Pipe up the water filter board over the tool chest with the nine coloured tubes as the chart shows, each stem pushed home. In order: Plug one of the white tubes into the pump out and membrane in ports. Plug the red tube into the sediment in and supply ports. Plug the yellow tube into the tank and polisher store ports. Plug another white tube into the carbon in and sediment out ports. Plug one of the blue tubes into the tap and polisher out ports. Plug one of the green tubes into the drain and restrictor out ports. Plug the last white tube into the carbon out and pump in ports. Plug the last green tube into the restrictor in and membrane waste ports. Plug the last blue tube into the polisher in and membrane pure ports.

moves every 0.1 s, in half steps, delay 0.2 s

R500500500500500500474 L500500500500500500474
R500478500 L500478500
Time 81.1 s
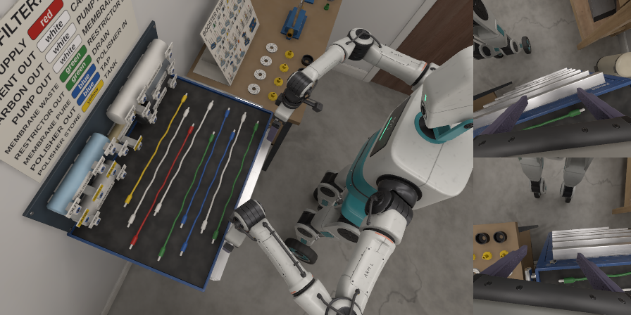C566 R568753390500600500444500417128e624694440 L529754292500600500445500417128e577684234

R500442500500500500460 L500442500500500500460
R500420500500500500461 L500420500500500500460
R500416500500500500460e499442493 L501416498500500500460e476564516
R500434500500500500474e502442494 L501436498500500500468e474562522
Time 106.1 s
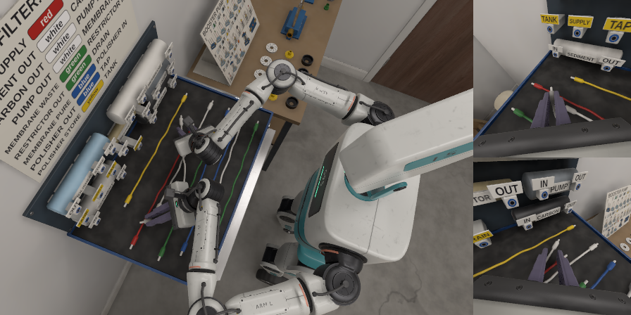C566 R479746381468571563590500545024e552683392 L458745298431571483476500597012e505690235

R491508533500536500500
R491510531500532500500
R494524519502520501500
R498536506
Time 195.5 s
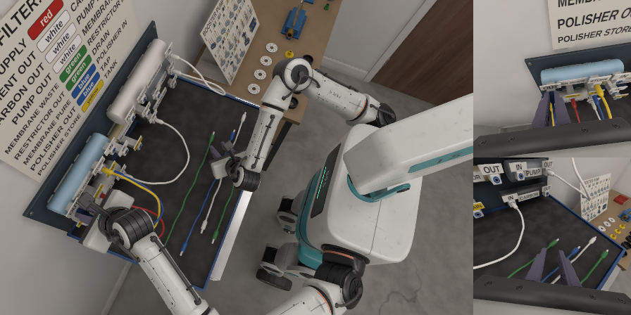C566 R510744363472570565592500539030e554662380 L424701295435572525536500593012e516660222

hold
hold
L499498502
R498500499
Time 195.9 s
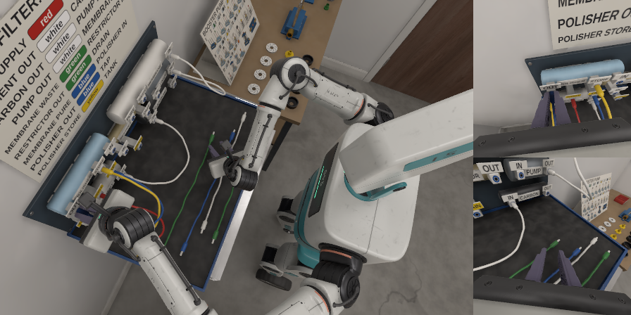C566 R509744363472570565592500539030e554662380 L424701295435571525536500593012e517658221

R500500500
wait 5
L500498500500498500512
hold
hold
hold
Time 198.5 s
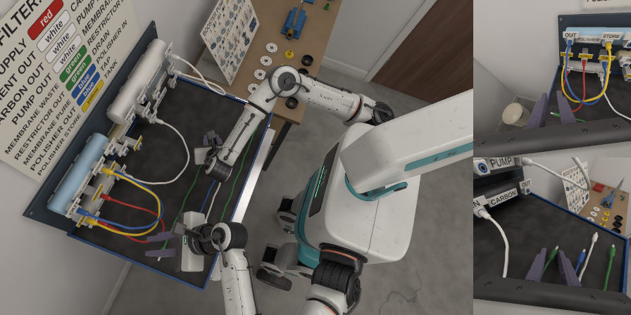C566 R504753375491571570599500512030e551671381 L468712274429570497496500600024e530659202

L549582471500466500500e466506536
L550582469500466500500e462510545
L538560477500474500500
L517528490
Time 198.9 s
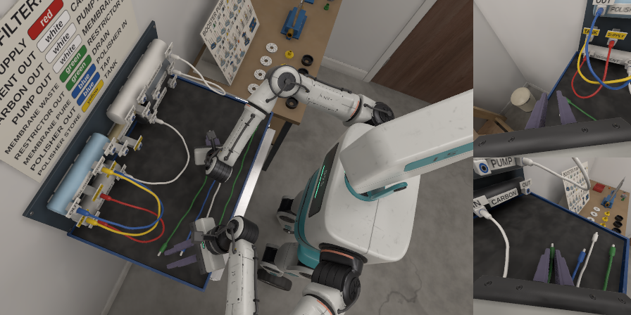C566 R504753375491571570599500512012e551671381 L479730267432570479470500596024e523662209

hold
hold
hold
hold
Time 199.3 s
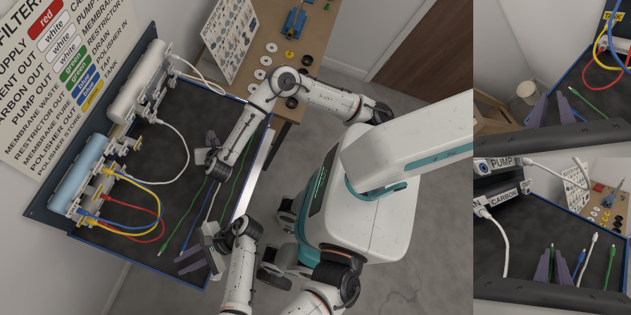C566 R504753375491571570599500512012e551671381 L484738264435570471460500592024e519664214

hold
hold
L497502501
hold
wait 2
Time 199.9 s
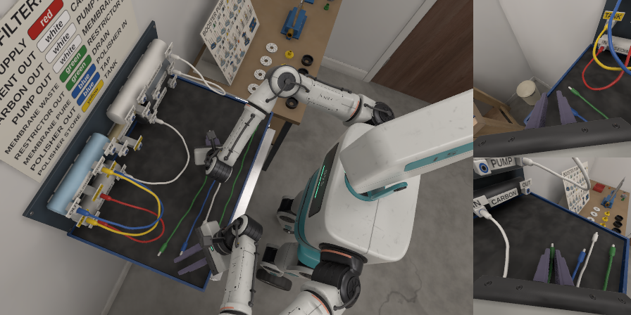C566 R504753375491571570599500512012e551671381 L484738264435570472460500592024e519664214

R504486506500490500500
R511470511500482500500 L501500509
R515470515500474500500 L507506546
R516482518500470500500e528460542 L511514589500502500500
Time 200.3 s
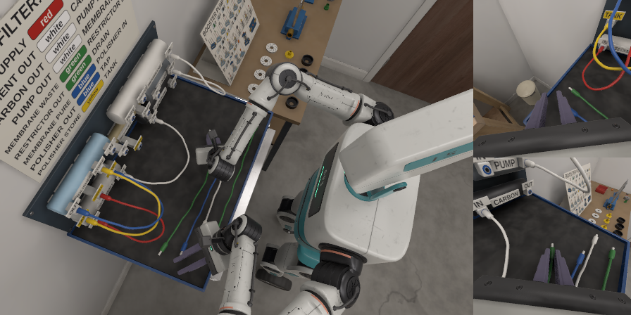C566 R505751376487570570598500518012e551670382 L484739264435571472460500592024e519664214

R517490522498468499500e530464543 L511518609500504500500
R518490520499468497500 L513518609501506498500
R519488517501468498500 L514518608501506498500
R518490514500470500500 L512518600e489508608
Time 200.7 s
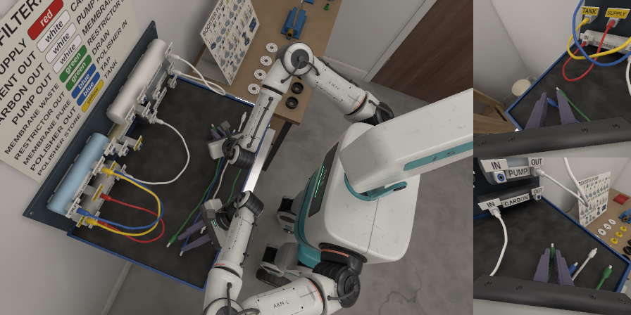C566 R509747380471571564592500540012e558661392 L486742284435570472461500592024e511662234

R511494511500482500500 L509512562
L502502520502502501500
hold
R499500497
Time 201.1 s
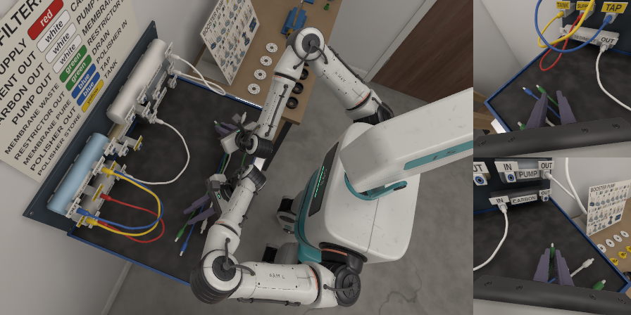C566 R512745383460571558583500556012e564657401 L488744301434571473463501593024e508663256

L500500500
hold
hold
hold
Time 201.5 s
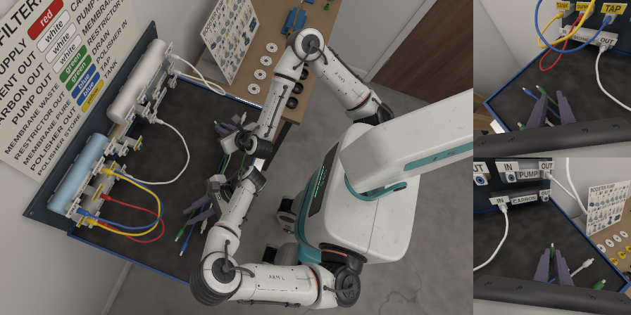C566 R512745382461571559583500555012e564657401 L488744301434571474464500593024e508663255

hold
L495502491500486500500
L490506483500472500500
L489508480500466500500
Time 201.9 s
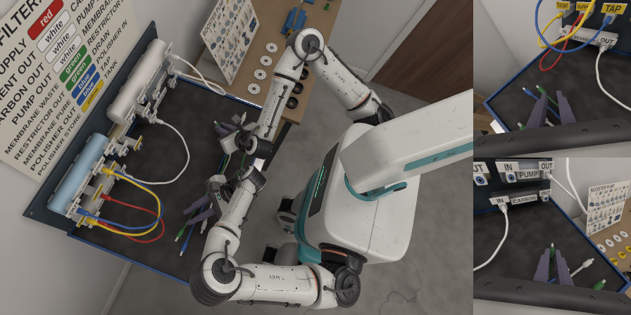C566 R512745382461571559583500555012e564657401 L488744300434571474462500593024e508663255

L489506480500466500497
L489506480500466500500
L490506478500466500500
L490506478500466500500e502498516
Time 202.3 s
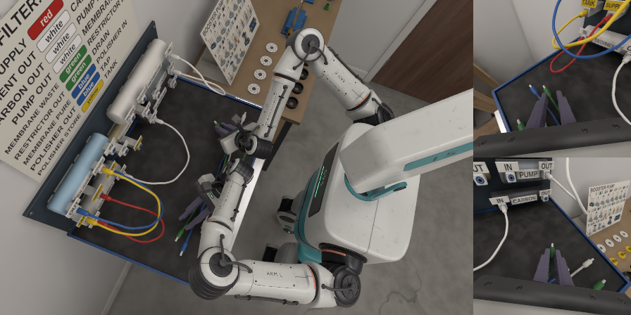C566 R512745382461571559583500555012e564657401 L485746296444571458440500580024e507666258

L489506480500466500500e506488522
L490506483500468500500e503498519
L492508484500470500500
L494512489500482500500
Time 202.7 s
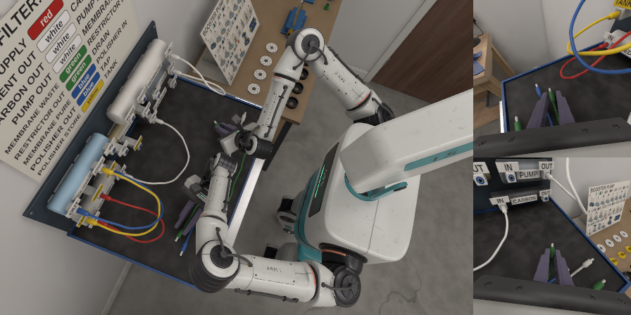C566 R512745382461571559583500555012e564657400 L483747291457571444421500561021e507666261

L498516495500494500500
L500520500
L499524502
L500518500
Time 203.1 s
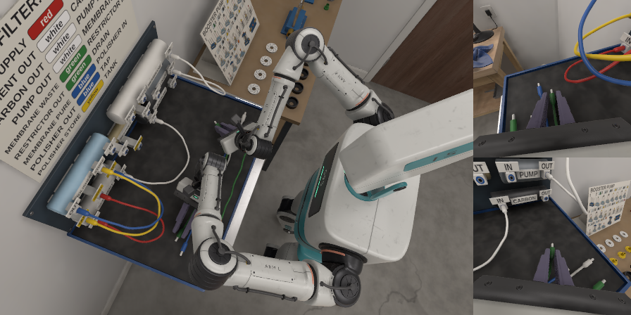C566 R512745382461571559583500555012e564657401 L482750289464571439414500551021e507669263

hold
hold
L500504500500500500479
hold
hold
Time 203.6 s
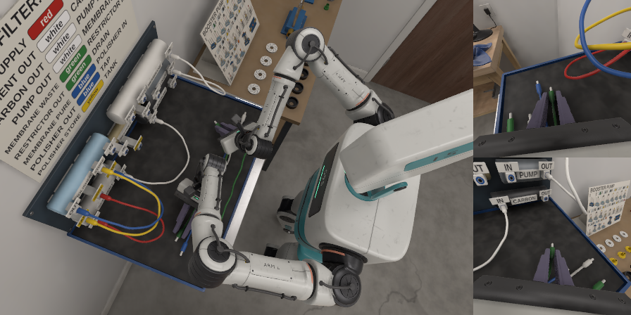C566 R512745382461571559583500555012e564657401 L482753289463571439414500552021e506671264

hold
hold
hold
hold
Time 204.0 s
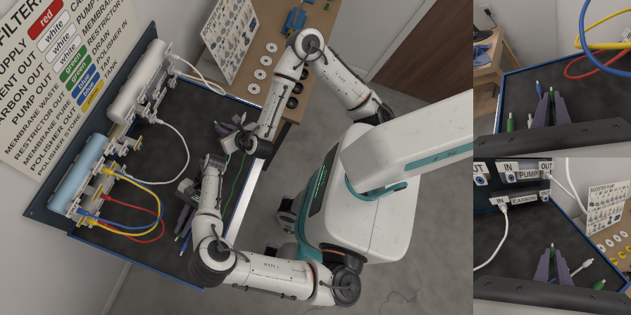C566 R512745382461571559583500555012e564657401 L482753290463570439414500552012e506671264

hold
R502496496500492500500 L507474503501514498500
R503490493500486500500 L511446511501526498500
R503486493500486500500 L506444522502532501500
R497486497500486500500 L500460532500536500500
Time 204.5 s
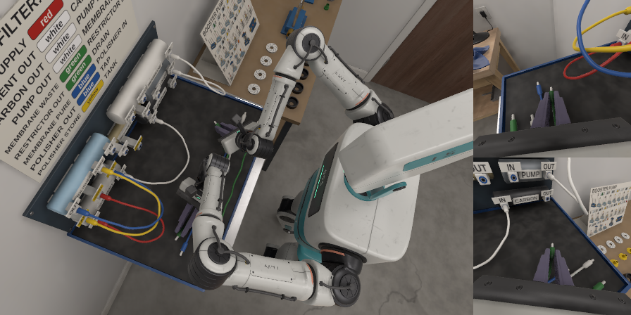C566 R512745382459571557581500559012e565657401 L483749290459571442418500558012e507669263

R491484501500486500500 L489476541498538499500e510474502
R490482502500486500500 L483486547500538500500e508480506
R489480506500484500500 L482488549500538500500
R484476508500484500500 L484490550500538500500
